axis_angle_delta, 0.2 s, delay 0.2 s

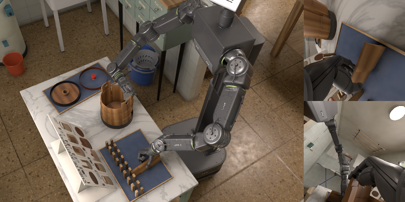R 458 -71 214, -24 83 -50, 11 53 84, 0, tips 1 52 96, 20 39 105, 7 42 102, -8 35 51, -18 34 46. L 520 269 62, 41 48 -77, -25 88 41, 29, tips 12 -19 104, 20 -60 105, 5 -61 106, -8 -34 55, -18 -33 50. Base. Camera 836 906 1637, -26 -52 -82, -92 38 6

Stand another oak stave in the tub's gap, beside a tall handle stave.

right position: 0.0 0.0 -0.1; rotation: -0.17 0.97 -0.15 0.1; thumb: 0.7 -1.7 0.8; index: 0.0 0.0 0.0; middle: 0.2 0.4 0.1; ring: 0.0 0.0 -0.1; little: 0.0 0.0 0.0
left position: -1.1 -3.3 5.3; rotation: 0.42 -0.80 -0.43 6.6; gripper: 7.7; thumb: 0.0 2.4 0.0; index: 0.0 -2.4 0.0; middle: 0.0 -2.5 0.0; ring: 0.0 0.0 0.0; little: 0.0 0.0 0.0
base: 0.0 0.0 0.0
